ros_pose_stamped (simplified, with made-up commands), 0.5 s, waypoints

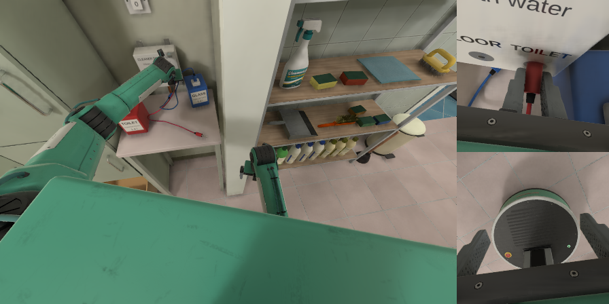R 418 -56 880, 0 0 -100, 0 -100 0, 110. L 854 449 1024, 63 23 -74, 34 -94 0, 18. Base. Camera 116 11 1576, 52 9 -85, 18 -98 0
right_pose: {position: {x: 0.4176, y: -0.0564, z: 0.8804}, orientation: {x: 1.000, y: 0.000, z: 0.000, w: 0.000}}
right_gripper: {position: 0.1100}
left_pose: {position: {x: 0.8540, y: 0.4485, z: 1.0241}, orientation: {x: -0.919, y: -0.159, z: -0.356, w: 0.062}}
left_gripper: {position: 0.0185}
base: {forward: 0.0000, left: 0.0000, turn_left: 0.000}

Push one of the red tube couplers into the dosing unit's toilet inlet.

right_pose: {position: {x: 0.4193, y: -0.0559, z: 0.8797}, orientation: {x: 1.000, y: 0.000, z: 0.000, w: 0.001}}
left_pose: {position: {x: 0.8684, y: 0.4579, z: 1.0206}, orientation: {x: -0.918, y: -0.159, z: -0.358, w: 0.063}}
left_gripper: {position: 0.0004}
base: {forward: 0.0001, left: 0.0000, turn_left: 0.000}
